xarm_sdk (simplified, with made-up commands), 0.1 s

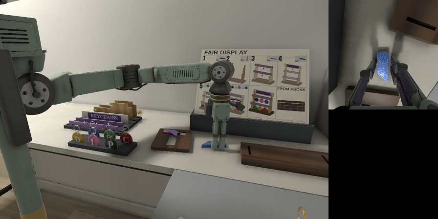R 574 -455 825, 0 0 -100, -92 -39 0, 38. Base. Camera -95 -554 1148, 87 40 -30, 41 -91 -1
arm.set_servo_cartesian([574.0, -455.1, 824.9, 180.0, 0.1, -67.0])
arm.set_gripper_position(266)
base.move(0.0, 0.0, 0.0)

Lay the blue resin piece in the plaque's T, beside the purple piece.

arm.set_servo_cartesian([574.1, -455.1, 823.9, 180.0, 0.1, -67.0])
arm.set_gripper_position(159)
base.move(-0.2, -0.2, 0.0)
